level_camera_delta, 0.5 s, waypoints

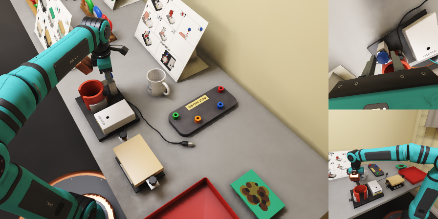R -244 741 726, 0 100 0, 24 0 -97, 41. Camera 867, -2 80 60, 100 2 0

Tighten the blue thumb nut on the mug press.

R500500500500514500460
